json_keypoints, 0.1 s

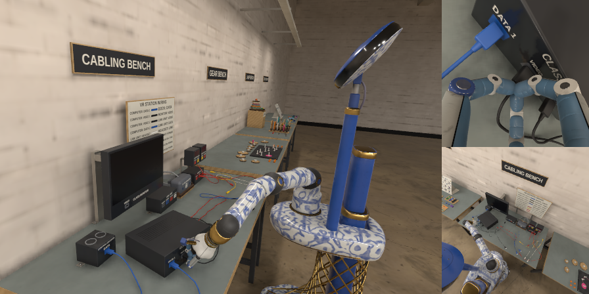R 460 556 41, 60 -19 -78, 5 -96 27, 0, tips 0 -8 133, 5 4 131, -8 7 134. Base. Camera 107 1371 702, 29 -93 -24, -95 -31 6
{"arm": {"points": [387.8, 578.9, 134.2, 459.3, 566.0, 38.2, 460.3, 546.7, 43.6], "thumb": [0.0, -8.1, 133.4], "index": [4.7, 3.6, 130.8], "middle": [-7.7, 6.7, 133.9]}, "base": [0.0, 0.0, 0.000]}

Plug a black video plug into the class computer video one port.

{"arm": {"points": [386.6, 579.8, 133.6, 458.0, 578.1, 34.7, 459.9, 535.8, 46.5], "thumb": [0.0, 15.0, 111.4], "index": [-20.1, -11.3, 101.8], "middle": [19.5, -11.1, 99.8]}, "base": [0.2, 0.0, -0.001]}
